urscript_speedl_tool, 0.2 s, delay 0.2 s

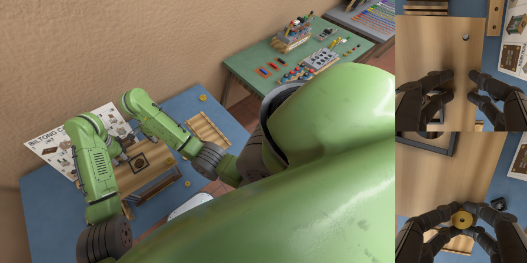R -200 644 320, 0 100 -1, -77 1 64, 3, tips 18 -9 145, 18 10 145, -18 6 144, -18 -5 143. L -330 643 227, -1 100 1, -57 -2 82, 20, tips 18 18 146, 18 -18 146, -18 -18 146, -18 17 146. Base. Camera 1656, 0 88 48, 100 0 0

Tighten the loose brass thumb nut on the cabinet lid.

speedl(in_tool([-0.001, -0.002, -0.015, 0.01, 0.00, -0.10]), a=5) # right
rq_move(242) # right
set_thumb([0.000, -0.014, 0.004]) # right
set_index([0.000, 0.016, 0.004]) # right
set_middle([0.000, 0.011, 0.003]) # right
set_ring([0.000, -0.015, 0.004]) # right
speedl(in_tool([0.000, 0.000, 0.000, 0.00, 0.00, 0.00]), a=5) # left
rq_move(186) # left
set_thumb([0.000, 0.000, 0.000]) # left
set_index([0.000, 0.000, 0.000]) # left
set_middle([0.000, 0.000, 0.000]) # left
set_ring([0.000, 0.000, 0.000]) # left
set_base([0.000, 0.000, 0.00])
